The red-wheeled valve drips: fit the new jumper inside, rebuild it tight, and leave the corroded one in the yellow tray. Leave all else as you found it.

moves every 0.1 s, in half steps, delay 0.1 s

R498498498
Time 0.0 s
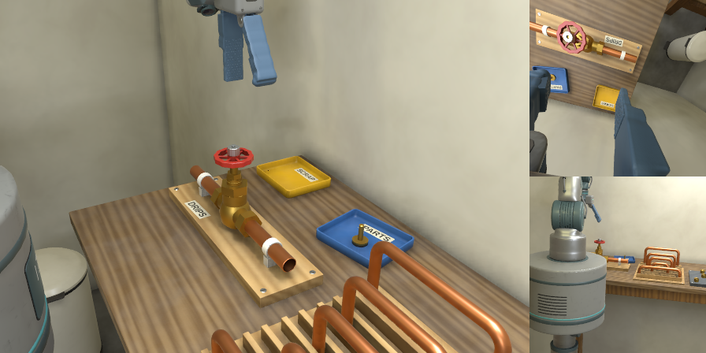C528 R489562454499600500451500587090e427443405

hold
R498496498
Re500508500
Re496512498
Re495518495
Re495518495
Re495522495
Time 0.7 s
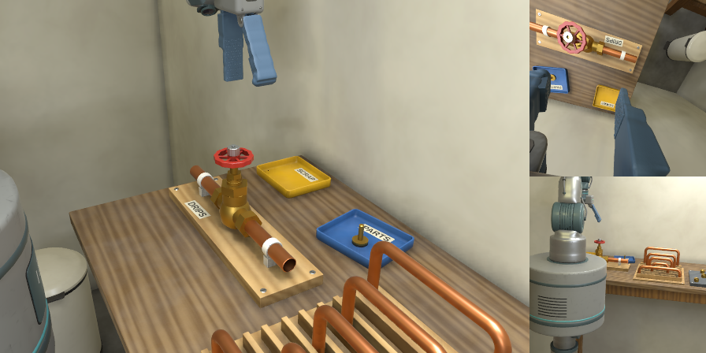C528 R489562454499600500451500587090e426445405

Re493524495
Re491528493
Re491530493
Re489532493
Re489534493
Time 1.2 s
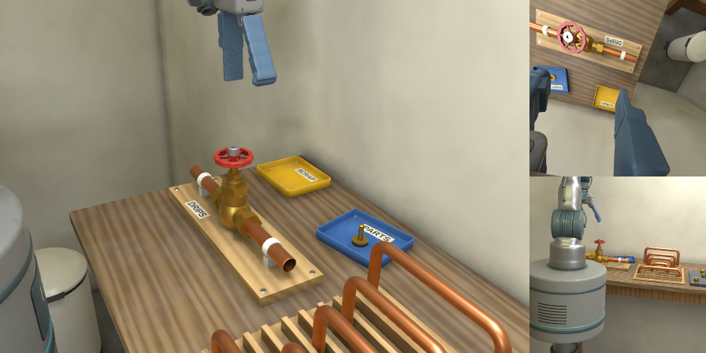C528 R489562454499600500451500587090e423451402

Re489536491
Re489538491
R498496498e491540493
Re491540493
Re491540493
